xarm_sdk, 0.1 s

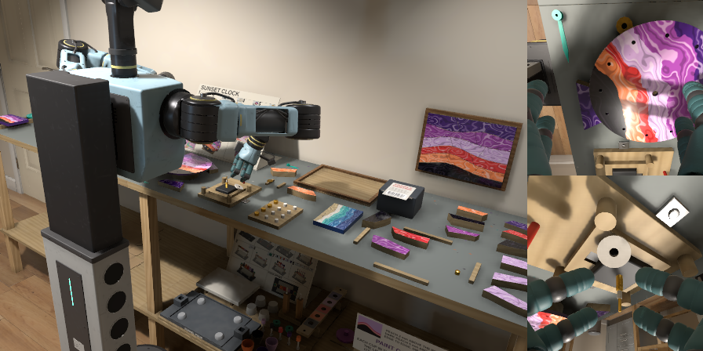R 438 -51 61, -26 36 -89, -80 -60 -1, 28, tips 19 -22 109, 19 22 109, -19 22 109, -19 -22 109. L 399 233 131, 0 0 -100, 100 -2 0, 112, tips 19 66 131, 19 -66 131, -19 -66 131, -19 66 131. Base. Camera -676 -919 649, 77 52 -38, 57 -82 4
right.set_servo_cartesian([438.4, -50.9, 60.8, -179.1, 26.5, -52.6])
right.set_gripper_position(216)
right.move_thumb(18.6, -22.4, 108.9)
right.move_index(18.6, 22.2, 109.2)
right.move_middle(-18.6, 22.4, 109.0)
right.move_ring(-18.6, -22.4, 108.9)
left.set_servo_cartesian([399.1, 232.6, 131.2, -179.7, 0.1, 88.6])
left.set_gripper_position(850)
left.move_thumb(18.6, 66.1, 131.1)
left.move_index(18.6, -66.1, 131.0)
left.move_middle(-18.6, -66.1, 131.0)
left.move_ring(-18.6, 66.1, 131.0)
base.move(0.0, 0.0, 0.0)

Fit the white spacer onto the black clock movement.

right.set_servo_cartesian([439.8, -55.3, 57.1, -177.1, 28.0, -44.7])
right.set_gripper_position(217)
right.move_thumb(18.6, -22.5, 108.8)
right.move_index(18.6, 22.3, 109.1)
right.move_middle(-18.6, 22.1, 108.8)
right.move_ring(-18.6, -22.2, 108.7)
left.set_servo_cartesian([398.9, 232.9, 131.2, -179.7, 0.1, 88.6])
base.move(0.0, -0.1, 0.0)
